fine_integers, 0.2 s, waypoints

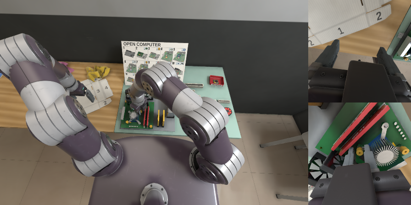R 362 110 44, -1 0 -100, -82 57 1, 24. L 369 426 152, 1 0 -100, 0 -100 0, 94. Base. Camera 8 6 807, 48 2 -88, 5 -100 0
36191,10991,4429,14612,-27724,-43,2375,36899,42557,15197,-31393,-2,-90,9400,0,0,0

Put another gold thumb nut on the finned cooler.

36191,10983,4340,17057,-26272,-27,2875,36896,42566,15182,-31388,-3,-98,9400,12,-2,0
